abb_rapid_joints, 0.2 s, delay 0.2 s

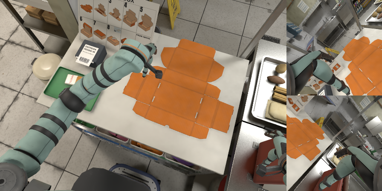R joints 25 118 -28 123 102 -49 51, 399 -404 305, 0 0 -100, 100 0 0, 81, tips 13 -10 103, 18 89 104, 3 89 105. L joints 68 14 -24 90 79 -143 99, 546 40 336, 0 0 -100, -100 0 0, 81, tips 13 10 103, 18 -89 104, 3 -89 105. Torso joints 355. Base. Camera 182 -88 978, 35 15 -93, 36 -93 -2
T_ROB_R: MoveAbsJ [25.4,117.9,-27.6,123.2,102.1,-48.8,50.8], vmax, fine, tool0;
T_ROB_R: g_MoveTo 80.6;
T_ROB_R: Set_thumb [12.6,-10.3,103.3];
T_ROB_R: Set_index [17.8,89.0,104.3];
T_ROB_R: Set_middle [3.4,89.5,105.3];
T_ROB_L: MoveAbsJ [68.5,14.0,-23.7,89.9,78.6,-143.2,99.5], vmax, fine, tool0;
T_ROB_L: g_MoveTo 80.6;
T_ROB_L: Set_thumb [12.8,10.3,103.3];
T_ROB_L: Set_index [17.8,-89.0,104.3];
T_ROB_L: Set_middle [3.4,-89.5,105.3];
Set_torso [354.8];
Set_base [0.0,0.0,0.0];

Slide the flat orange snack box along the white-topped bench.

T_ROB_L: g_MoveTo 52.5;
T_ROB_L: Set_thumb [64.3,-56.2,82.0];
T_ROB_L: Set_index [21.4,-115.9,86.5];
T_ROB_L: Set_middle [3.4,-116.7,95.6];
Set_base [0.1,0.1,0.0];
